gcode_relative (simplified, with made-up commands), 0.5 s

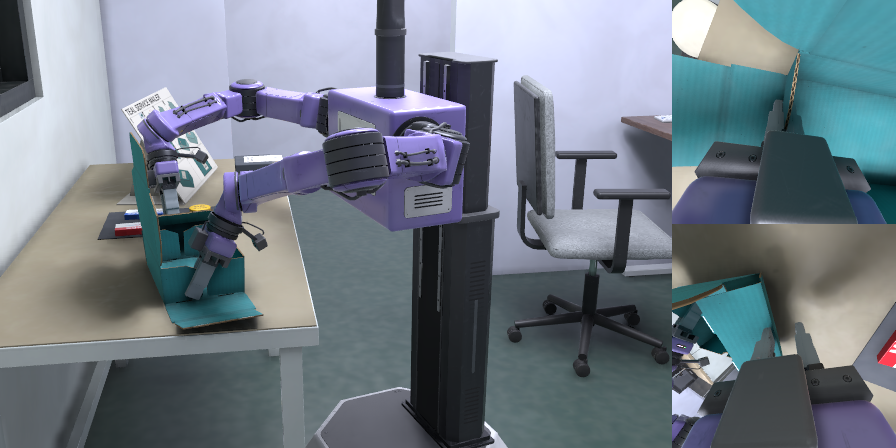R 494 -196 76, 0 46 -89, -1 -89 -46, 32. L 515 108 24, 49 -1 -87, -1 -100 0, 6. Base. Camera 758 1451 585, -35 -88 -31, -93 38 -2

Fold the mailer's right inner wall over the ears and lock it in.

T1 G91 G1 X3.6 Y49.7 Z12.9 A1.0 B-10.5 C-5.7 S67.0
T2 G91 G1 X0.0 Y0.0 Z0.0 A0.0 B0.0 C0.0 S1.4
